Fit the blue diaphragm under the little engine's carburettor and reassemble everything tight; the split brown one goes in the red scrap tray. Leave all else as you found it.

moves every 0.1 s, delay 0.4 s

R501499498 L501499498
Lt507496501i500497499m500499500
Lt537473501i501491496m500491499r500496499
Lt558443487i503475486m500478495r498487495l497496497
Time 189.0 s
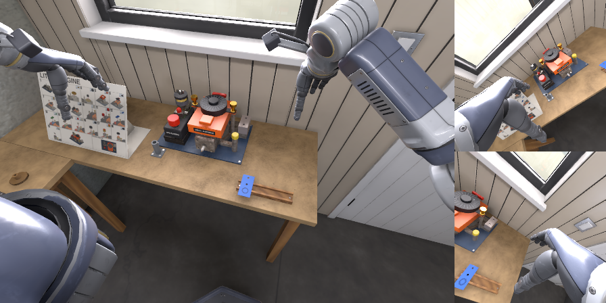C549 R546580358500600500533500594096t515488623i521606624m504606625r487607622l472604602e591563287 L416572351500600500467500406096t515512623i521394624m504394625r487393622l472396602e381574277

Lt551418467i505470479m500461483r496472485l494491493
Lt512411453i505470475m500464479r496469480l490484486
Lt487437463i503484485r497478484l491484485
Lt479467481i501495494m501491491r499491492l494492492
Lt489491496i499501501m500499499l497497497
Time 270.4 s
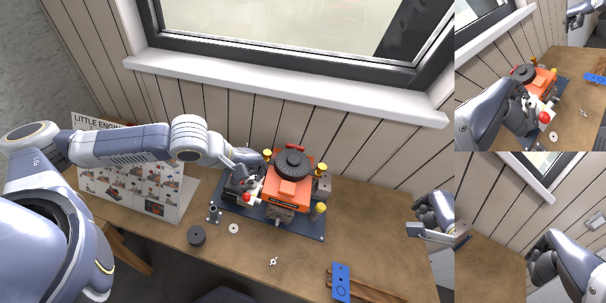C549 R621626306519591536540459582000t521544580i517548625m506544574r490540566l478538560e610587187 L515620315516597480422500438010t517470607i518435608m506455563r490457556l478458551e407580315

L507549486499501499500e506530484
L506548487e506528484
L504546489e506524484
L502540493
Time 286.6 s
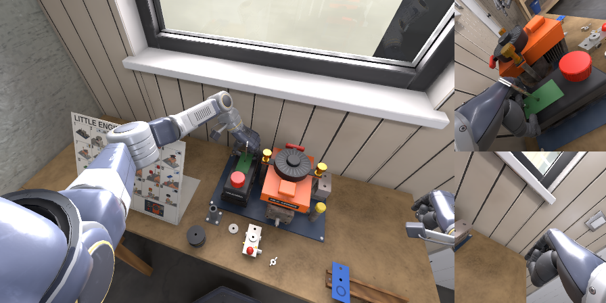C549 R621626305519591536540459582000t521544580i517548625m506544574r490540566l478538560e610587186 L518653371500600500407500538025t516481606i517425607m506456571r490460563l478461557e445587328

Lt500493498i501508498m500500498r500499498l500500498
hold
Lt500491498i501509498m500500498r500499498l500499498
L499499499
L500496499t501490498i502510497m500499498r499499498l500499498
L500494499
L499492499t501489497i502512496m500499498r500499498
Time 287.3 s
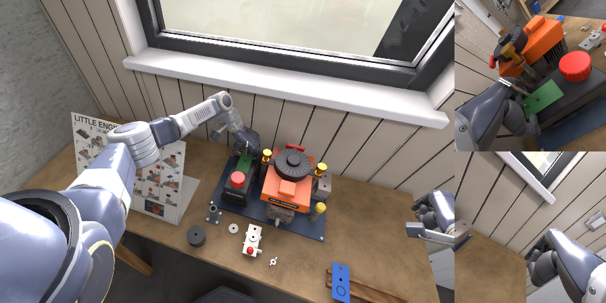C549 R621626306519591536540459582000t521544580i517548625m506544574r490540566l478538560e610587187 L518653371500600500407500538025t516481606i516425607m506456567r490459560l479460554e445587328

L499492499
hold
hold
hold
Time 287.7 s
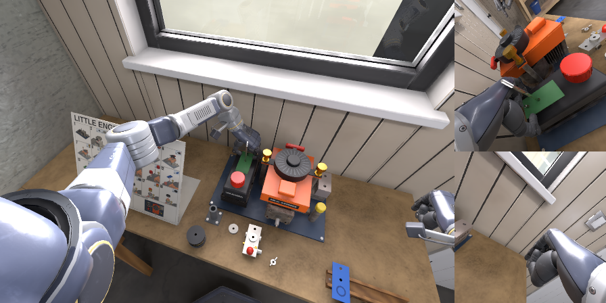C549 R621626305519591536540459582000t521544580i517548625m506544574r490540566l478538560e610587186 L518651371500600500407500538025t517481607i517425608m506455565r490458558l478459552e445587328

hold
L499496499
L498492499
L498487500m500500499r499500499l500500499
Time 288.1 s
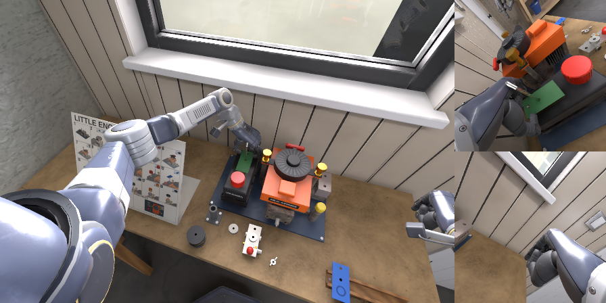C549 R621626305519591536540459582000t521544580i517548625m506544574r490540566l478538560e610587186 L518650371500600500407500538025t517481607i517426608m506455564r490457557l478459552e444586328

L499483499
L499481499
L499480500
L499480499
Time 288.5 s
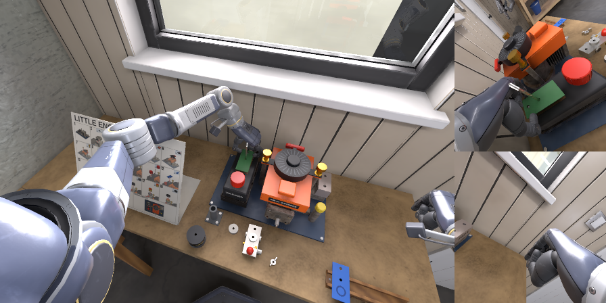C549 R621626305519591536540459582000t521544580i517548625m506544574r490540566l478538560e610587186 L518647371500600500407500538025t517481607i517426608m506455564r490457557l478459552e443585328

L499480499e498489503
L499480499e498488503
L499480499e499489503
L499479499
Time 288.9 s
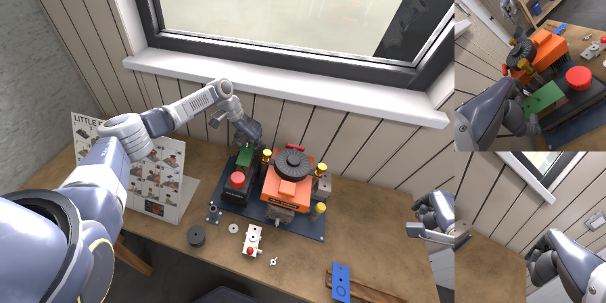C549 R621626305519591536540459582000t521544580i517548625m506544574r490540566l478538560e610587186 L518640371500600500407500538025t517481607i517426608m506455563r490457556l478459551e442583329

L499480499
L499480499
L498480498
L498480494
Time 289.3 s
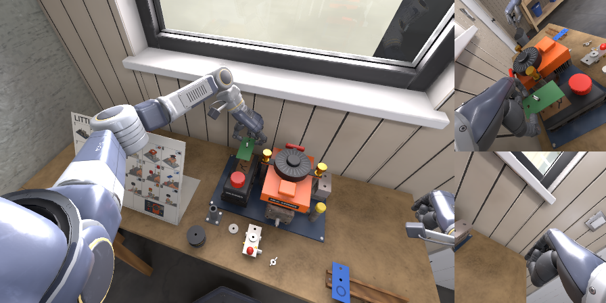C549 R621626305519591536540459582000t521544580i517548625m506544574r490540566l478538560e610587186 L518630371499600500407499538025t517481607i517426608m506455563r490457556l478459551e440577330

L498481486
L496483471e477495495
L493485457e469497492
L492485449e467500489
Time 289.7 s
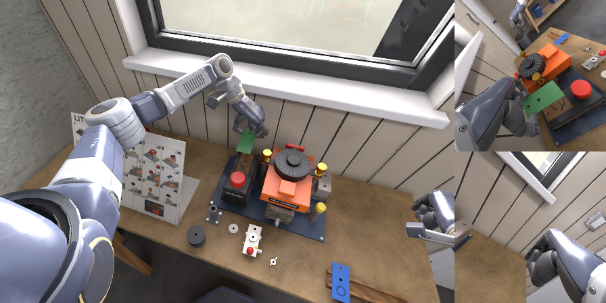C549 R621626305519591536540459582000t521544580i517548625m506544574r490540566l478538560e610587186 L517621370500600500407500537025t517481607i517426608m506455563r490457556l478459551e439574331

L492485446e471500489
L493486446e473497489
L493485447499499499500e478495490
L493485447e480496490
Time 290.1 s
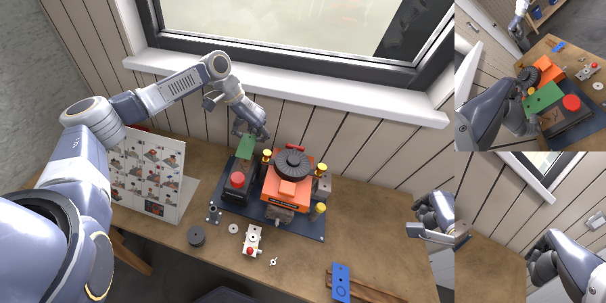C549 R621626305519591536540459582000t521544580i517548625m506544574r490540566l478538560e610587186 L515615354500600501407499537025t517481607i517426608m506455563r490457556l478459551e427572328

L493485446e483495491
L495487446e489493494
L498491446e492495496
L504501447e502495501
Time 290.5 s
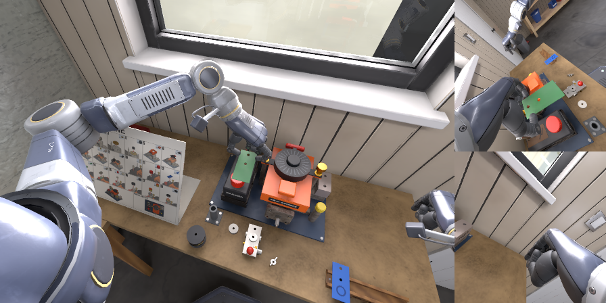C549 R621626306519591536540459582000t521544580i517548625m506544574r490540566l478538560e610587187 L512608331500600500407500536025t517481607i517426608m506455563r490457556l478459551e415571323

L512512451t499489496
L521524461
L527534473499499500500
L530540485
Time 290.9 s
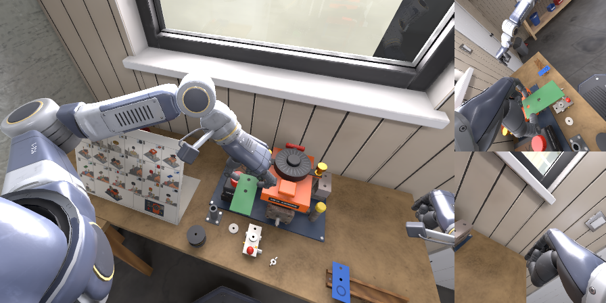C549 R621625306519591536540459582000t521544580i517548625m506544574r490540566l478538560e610587187 L511604311501600500407500536025t517481607i517426608m506455563r490457556l478459551e412568321

L532543493e535520510
L532544496e534521507
L532544498501499499500e533523504
L532544499e533524501
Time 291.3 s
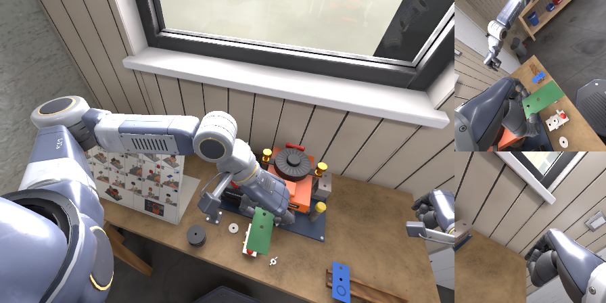C549 R621625306519591536540459582000t521544580i517548625m506544574r490540566l478538560e610587187 L522619295500600499407500536025t517480607i516425608m506455563r490457556l478459551e424572327

L532544500e533525498
L532544500e532525495
L531544500500499499500e532524493
L529544500e531522491
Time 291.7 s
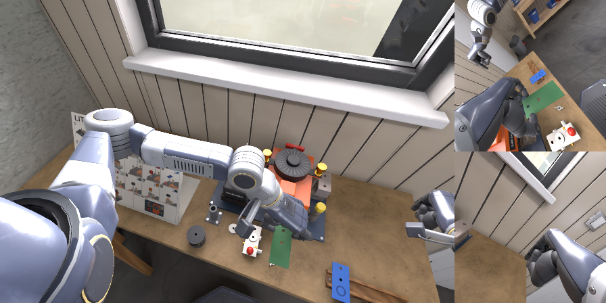C549 R621626306519591536540459582000t521544580i517548625m506544574r490540566l478538560e610587187 L537638294500600500406500535025t517480607i516425608m506455563r490457556l478459551e440582329

L526544501501499499500e528522489
L516540501e519519489
L506535501
L500526501
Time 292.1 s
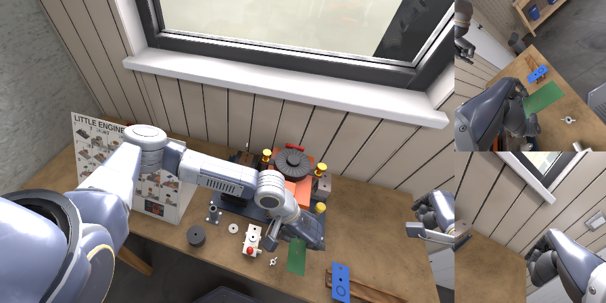C549 R621626306519591536540459582000t521544580i517548625m506544574r490540566l478538560e610587187 L551657293500600499406500535025t517480607i516425608m506455563r490457556l478459551e454592326

L499516501
L499507501
hold
hold
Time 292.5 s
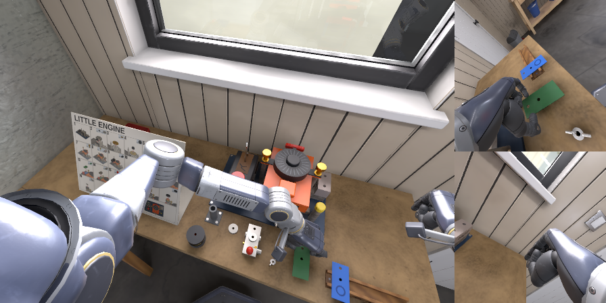C549 R621626306519591536540459582000t521544580i517548625m506544574r490540566l478538560e610587187 L555673293500600500406500534025t517480607i516425608m506455563r490457556l478459551e459599322

hold
Lt499495498i501507498
Lt500501500i500501500
Lt500502500i500498500
Lt499503500i500497500
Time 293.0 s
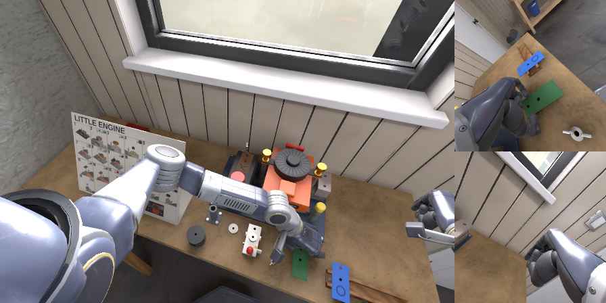C549 R621626306519591536540459582000t521544580i517548625m506544574r490540566l478538560e610587187 L555675293501600500406501534025t517480607i516425608m506455563r490457556l478459551e459600321

Lt499504500i499495501
Lt499505502i499496502m500501505r500501502l500500503
Lm500500506r500502506l500501503
Lt499502502m500500506r500501505l501502506
